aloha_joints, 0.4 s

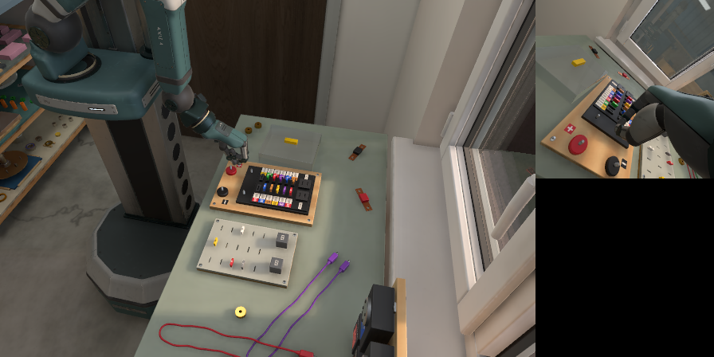R joints -86 44 139 -45 0, 74 412 795, 1 9 -100, 7 99 9, 0, tips 16 40 122, 17 51 122, 6 44 72. Torso joints 645. Base. Camera 787 659 1533, -66 -15 -73, -22 98 -1
[-1.499, 0.763, 2.433, -0.791, 0.001, 0.00, 0.016, 0.040, 0.122, 0.017, 0.051, 0.122, 0.006, 0.044, 0.072, 0.645, 0.000, 0.000, 0.000]

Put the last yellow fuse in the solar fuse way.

[-1.497, 0.763, 2.433, -0.791, 0.000, 0.06, 0.015, 0.032, 0.124, 0.015, 0.062, 0.126, 0.006, 0.044, 0.075, 0.645, 0.055, 0.000, -0.001]
